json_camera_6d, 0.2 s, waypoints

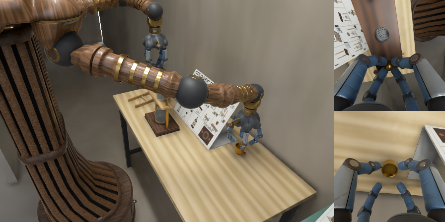R 381 149 1233, 0 81 58, 22 -57 79, 68, tips 0 -44 179, 44 0 179, 0 43 179, -43 0 179. L -62 -254 1342, -1 82 58, -56 47 -68, 20, tips 0 20 177, 20 -1 177, -1 -20 177, -20 1 177. Base. Camera 1642, 0 -82 -58
{"right": {"position": [0.381, 0.149, 1.233], "rotation": [-0.975, -0.133, 0.180, 0.224, -0.567, 0.793], "gripper": 0.068, "thumb": [0.000, -0.044, 0.179], "index": [0.044, 0.000, 0.179], "middle": [0.000, 0.043, 0.179], "ring": [-0.043, 0.000, 0.179]}, "left": {"position": [-0.062, -0.254, 1.342], "rotation": [0.827, 0.331, -0.454, -0.562, 0.475, -0.677], "gripper": 0.020, "thumb": [0.000, 0.020, 0.177], "index": [0.020, -0.001, 0.177], "middle": [-0.001, -0.020, 0.177], "ring": [-0.020, 0.001, 0.177]}, "base": [0.000, 0.000, 0.000]}

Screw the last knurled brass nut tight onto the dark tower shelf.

{"right": {"position": [0.381, 0.149, 1.234], "rotation": [-0.975, -0.133, 0.180, 0.223, -0.567, 0.793], "gripper": 0.068, "thumb": [0.000, -0.044, 0.179], "index": [0.044, 0.000, 0.179], "middle": [0.000, 0.044, 0.179], "ring": [-0.043, 0.000, 0.179]}, "left": {"position": [-0.062, -0.254, 1.340], "rotation": [0.542, 0.492, -0.681, -0.841, 0.308, -0.446], "gripper": 0.005, "thumb": [0.000, 0.014, 0.173], "index": [0.010, 0.001, 0.172], "middle": [0.000, -0.009, 0.172], "ring": [-0.010, 0.000, 0.171]}, "base": [0.000, 0.001, 0.001]}
